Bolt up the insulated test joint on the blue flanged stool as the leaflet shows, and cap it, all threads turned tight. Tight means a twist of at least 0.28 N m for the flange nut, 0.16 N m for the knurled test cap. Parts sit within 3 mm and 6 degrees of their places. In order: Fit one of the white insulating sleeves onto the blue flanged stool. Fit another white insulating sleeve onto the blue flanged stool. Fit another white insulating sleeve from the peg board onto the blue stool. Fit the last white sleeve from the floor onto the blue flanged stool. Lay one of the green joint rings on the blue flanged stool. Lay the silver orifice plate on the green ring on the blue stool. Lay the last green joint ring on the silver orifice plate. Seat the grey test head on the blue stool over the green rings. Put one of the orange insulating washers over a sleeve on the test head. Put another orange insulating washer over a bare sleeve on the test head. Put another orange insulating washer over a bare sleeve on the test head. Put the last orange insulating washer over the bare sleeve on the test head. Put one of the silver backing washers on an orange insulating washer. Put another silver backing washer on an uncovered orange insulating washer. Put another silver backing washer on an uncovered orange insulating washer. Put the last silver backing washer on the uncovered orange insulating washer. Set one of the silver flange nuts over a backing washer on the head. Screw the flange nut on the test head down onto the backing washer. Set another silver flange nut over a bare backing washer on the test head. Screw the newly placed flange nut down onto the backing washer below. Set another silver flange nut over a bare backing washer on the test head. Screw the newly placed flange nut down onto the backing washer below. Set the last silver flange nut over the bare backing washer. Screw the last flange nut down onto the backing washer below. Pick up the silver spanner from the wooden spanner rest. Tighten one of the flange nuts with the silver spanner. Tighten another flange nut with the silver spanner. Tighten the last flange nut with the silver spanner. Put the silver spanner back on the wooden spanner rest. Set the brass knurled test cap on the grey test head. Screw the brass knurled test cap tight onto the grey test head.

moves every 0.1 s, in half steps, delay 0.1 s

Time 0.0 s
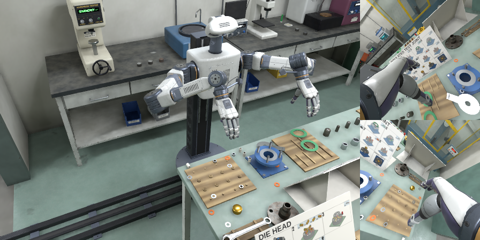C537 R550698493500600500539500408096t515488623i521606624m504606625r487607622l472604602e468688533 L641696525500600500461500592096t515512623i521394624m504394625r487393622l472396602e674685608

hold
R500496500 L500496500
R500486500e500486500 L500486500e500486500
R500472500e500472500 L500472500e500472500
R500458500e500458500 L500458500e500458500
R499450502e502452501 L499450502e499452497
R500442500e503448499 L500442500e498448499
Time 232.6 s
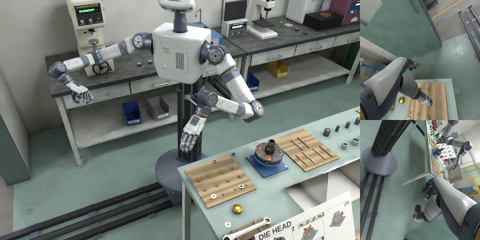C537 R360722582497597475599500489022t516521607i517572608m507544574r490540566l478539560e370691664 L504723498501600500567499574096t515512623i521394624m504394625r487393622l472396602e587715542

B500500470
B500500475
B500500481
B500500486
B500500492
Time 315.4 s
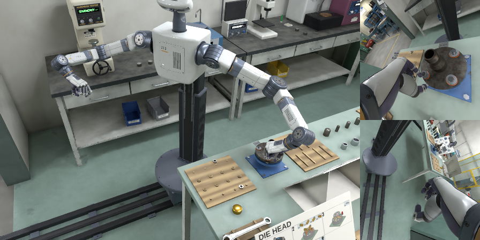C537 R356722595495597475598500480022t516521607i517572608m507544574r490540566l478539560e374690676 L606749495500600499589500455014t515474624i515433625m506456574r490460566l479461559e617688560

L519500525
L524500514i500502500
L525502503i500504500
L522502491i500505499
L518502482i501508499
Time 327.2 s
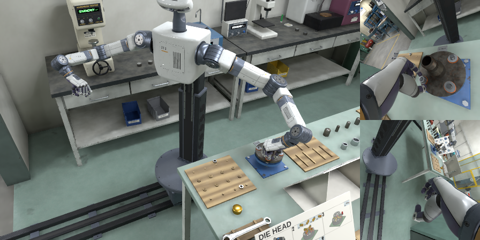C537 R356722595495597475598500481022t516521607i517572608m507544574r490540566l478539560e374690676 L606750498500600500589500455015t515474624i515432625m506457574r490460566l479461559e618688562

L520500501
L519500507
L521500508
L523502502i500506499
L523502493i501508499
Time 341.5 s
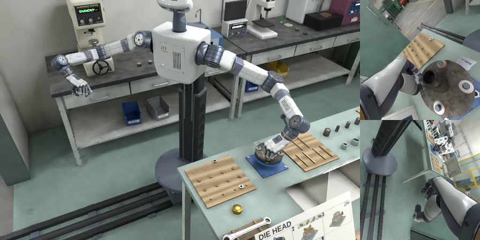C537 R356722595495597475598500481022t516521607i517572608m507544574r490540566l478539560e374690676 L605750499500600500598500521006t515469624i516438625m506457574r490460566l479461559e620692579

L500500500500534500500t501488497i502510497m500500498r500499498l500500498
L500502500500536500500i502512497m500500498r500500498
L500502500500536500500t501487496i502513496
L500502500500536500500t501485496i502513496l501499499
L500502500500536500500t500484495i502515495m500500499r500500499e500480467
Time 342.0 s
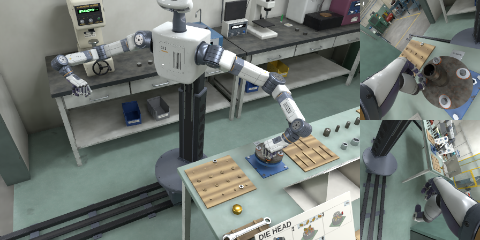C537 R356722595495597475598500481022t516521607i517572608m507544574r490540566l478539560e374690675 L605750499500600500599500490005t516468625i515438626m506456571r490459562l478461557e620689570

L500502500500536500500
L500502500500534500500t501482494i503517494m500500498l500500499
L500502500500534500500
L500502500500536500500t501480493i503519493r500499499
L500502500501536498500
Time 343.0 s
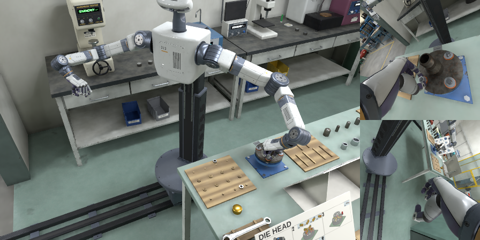C537 R356722595495597475598500481022t516521607i517572608m507544574r490540566l478539560e374690675 L605750499500600500582501442004t515467624i515439625m506456568r490459560l478460555e618683558

Lt501487496i502513496
Lt501500500i501500500m500500501r500500501l500500501
Lt500502500i500498500m500500501
Lt500504500i500496500
Lt500506500i499494500m500500501r500500501l500500501
Lt500506500i499494500m500500502r500500502l500500502
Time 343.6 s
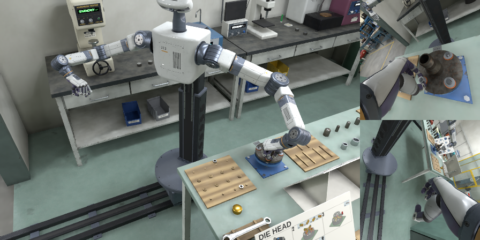C537 R356722595495597475598500481022t516521607i517572608m507544574r490540566l478539560e374690676 L605750499500600500582501442010t515471625i516435626m506456569r490459561l478460555e618683558

Li499497500m500500502
L500498500t500501500m500500502r500500502l500500502
Lt500499500i500501500m500500502r500500502
Lm500500502l501500501
Lm500500502r500500502l501500501
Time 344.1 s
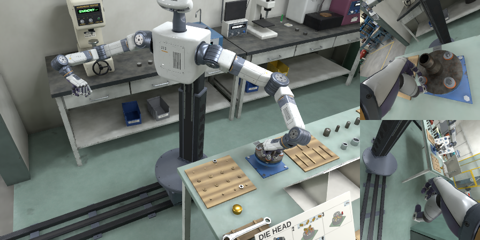C537 R357722595495597475598500481022t516521607i517572608m507544574r490540566l478539560e374690676 L605750499500600500582501442015t515474625i515432626m507456573r490459565l479460559e618683558

Lm500500502r500501501
Lr500501501l500501501
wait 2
L500500500500468500500e505510522
L500500500500434500500
L501502503500414500500
L502500501498412499500e506536580
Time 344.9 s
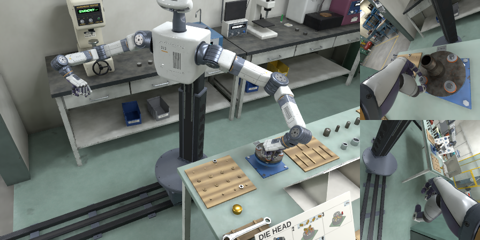C537 R356722595495597475598500481022t516521607i517572608m507544574r490540566l478539560e374690676 L605750499500600500594501466015t515474625i515432626m507456574r490460566l478461559e619687566

L500500500500412500500
L500500500500416500500t500494500i500506500
L500500500500444500500
Lt500495500i501507500
Lt500499499i500503499
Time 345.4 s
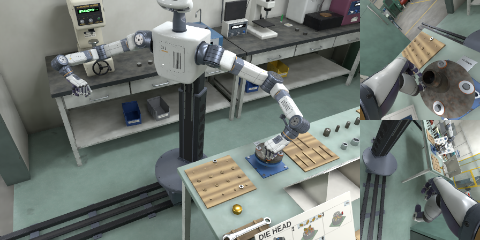C537 R356722595495597475598500480022t516521607i517572608m507544574r490540566l478539560e374690676 L605750499500600500596500527009t515470625i515436626m507456574r490460566l478461559e619693581

L500502500500502500500t500493497i501509497m500500499r500500499l501500499
L500502500500514500500t500491497i501510497r500500498
L500500500500526500500m500500498l500500498
L500500500500534500500t501491498i502510497r500500498
L500500500500536500500t501489498i502511497m500500498l500499499
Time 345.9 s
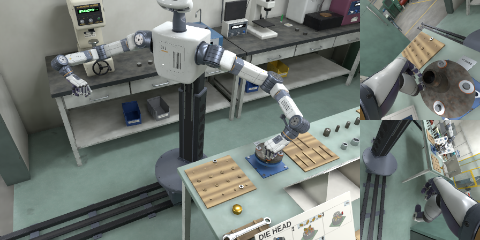C537 R356722595495597475598500480022t516521607i517572608m507544574r490540566l478539560e374690676 L605750499500600500599500516007t515469624i515438625m507456572r490460564l479461558e619692577

L500500500500536500500t501488497l500499499e504480464
L502500501500536500500t501487497i502513496m500500498r500499499
L502502501500536500500
L500502500500536500500t501486496i502515495r500499499l500500499
L500502500500534500500t501485495i502517494
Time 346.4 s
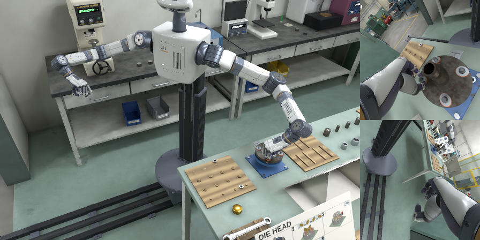C537 R356722595495597475598500481022t516521607i517572608m507544574r490540566l478539560e374690676 L605750499500600500599500489006t515468624i516438626m507456570r490459563l478460557e620689571

L500502500500534500500t501484495i503518494m500500499r500500499
L500500500500536500500t501482494i503519493
L500500500501536498500
L500502500501536498500t502480493i504521492m500500499r499500499l501500499
L502502501502532501500
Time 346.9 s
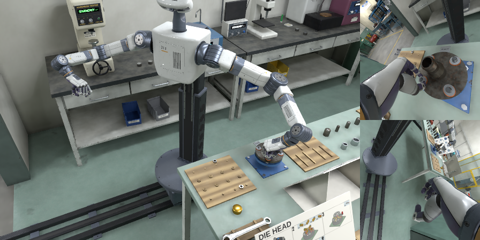C537 R356722595495597475598500481022t516521607i517572608m507544574r490540566l478539560e374690675 L605750499500600500590500457005t515468624i515439625m507456569r490459561l478460556e619685562

L502500501502522501500t502478492i504523491r500500499
hold
Lt504476491i504525490m500500499r500499499l500500499
Lt503481494i504519493
Lt501494498i501507498r499500500
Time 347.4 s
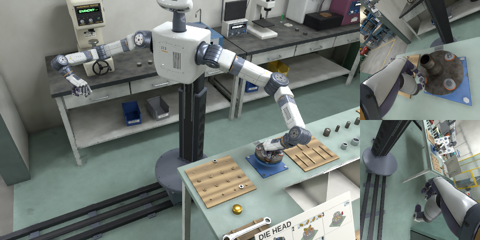C537 R356722595495597475598500481022t516521607i517572608m507544574r490540566l478539560e374690676 L605750499500600500584500446005t514467624i515439626m507456568r490459560l479460555e618684559

Lt500501500i500499500m500500501r500501501l500500501
Lt500503500i498497500
L500502500t500505500i499495500
Lt501506500i500495499m500500502r500500502l500500502
hold
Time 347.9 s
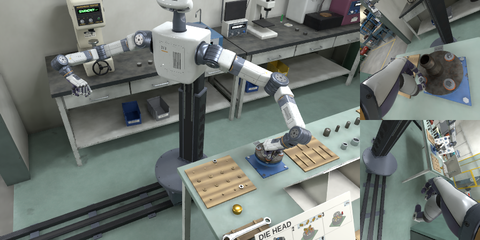C537 R357722595495597475598500481022t516521607i517572608m507544574r490540566l478539560e374690675 L605750499500600501584500446011t514472624i515434626m507456569r490459561l478460555e618684559

Lt501502500i500499500m499500502r500501503
Lm499500502r500500502l501500502
Lm500500502r500500502
Lm500500502r500500502
Lm500500502l500500501
Ll500501501
Lm500500502
Lm500500501
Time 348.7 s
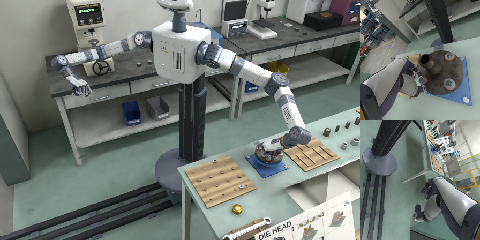C537 R356722595495597475598500481022t516521607i517572608m507544574r490540566l478539560e374690676 L605750499500600501584500446015t515475624i515432626m506456574r490460566l478461559e618684559

hold
L500500500500480500500e504504515
L500500500500446500500
L501500503500418500500
L501500503498406499500e508536586
L502500501498406499500
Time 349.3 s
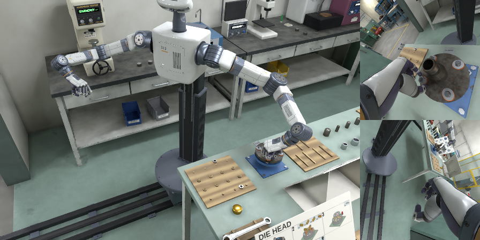C537 R357722595495597475598500480022t516521607i517572608m507544574r490540566l478539560e374690676 L605750499500600501599500490015t515475624i515432626m506456574r490460566l478461559e620689571

L500500500500406500500
L500500500499424502500t500495500i500506500e489538574
L500500500499458502500
Li500506500
Lt500496500i500501499
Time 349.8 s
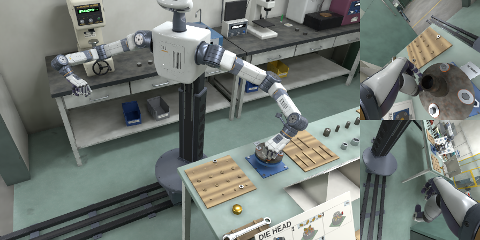C537 R356722595495597475598500480022t516521607i517572608m507544574r490540566l478539560e374690676 L605750499499600500592501539009t515471624i515436626m506456574r490460566l478461559e619695584

Lt499501500i500503499
L500500500t500494498i501509497m500500499r500500499
L500500500501508498500i501509498m500500498r500500498l500500499
L500500500501520498500m500500498l500499498
L500500500500530500500t500494499i501509498m500500498
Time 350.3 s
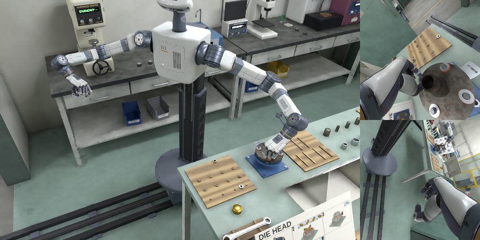C537 R356722595495597475598500480022t516521607i517572608m507544574r490540566l478539560e374690676 L605750499500600500593500536007t515469624i515438625m506456573r490460565l478461559e619695584

L502500501500534500500t500493498m500500498r500499499
L502500501500536500500t501491498i502510497r500499498l501500499
L500502500500536500500t501490497i502512496
L500502500500536500500t500489497i502514496m500500499
L502500501500536500500
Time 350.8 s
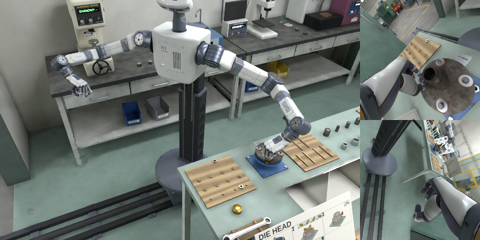C537 R356722595495597475598500481022t516521607i517572608m507544574r490540566l478539560e374690676 L605750499500600500600500505006t516469624i515439625m507456571r490459562l479460557e619692575

L502500501500536500500t500487496i502515495m500500498r500500499l500500499
L502502501500534500500t501486495i503516494
L502502501500534500500t501485495i503518493
L502500501500534500500t501484495i503518493r500500499l500500499
L502500501501536498500t501483495i503519493m500500499
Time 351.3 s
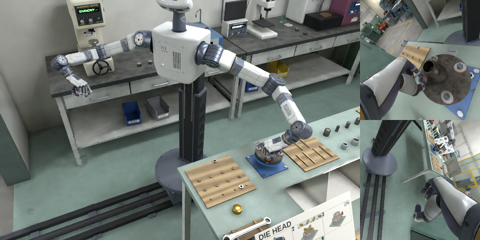C537 R356722595495597475598500481022t516521607i517572608m507544574r490540566l478539560e374690676 L605750499500600500597500476005t515468624i515439625m507456569r490459561l479460556e619689568

L502500501501536498500t502482494i504520492e501476470
L501500498500528500500t502481493i504521491
Lt502480493i504523491r500499499
L502500501500504500500t503479492i503523490m500500499l500499499
Lt503478492i504524490
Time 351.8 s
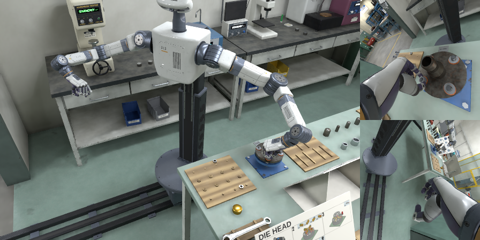C537 R356722595495597475598500481022t516521607i517572608m507544574r490540566l478539560e374690675 L605750499500600500591500458005t515468624i516439625m507456568r490459560l478460555e619686563

Lt502489497i502513496
Lt501500500i501500500m500500501r500501501l500501501
Lt501502500i501498500
Lt500504500i500496500
Lt500504500i500497500
hold
Lt500501500i500499500
